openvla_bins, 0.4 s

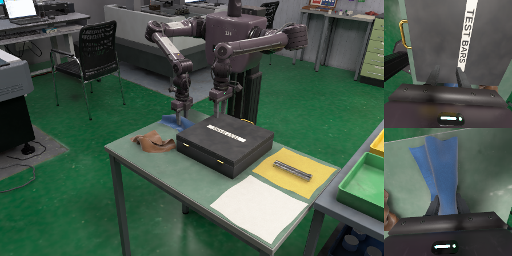R -50 -36 1650, -1 88 48, 70 -34 63, 39. L 126 -67 1469, -1 87 48, -68 35 -65, 40. Base. Camera 797, 1 -88 -48

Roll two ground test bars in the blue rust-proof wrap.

128 125 127 128 128 128 71 128 128 128 128 128 128 93 128 128 128
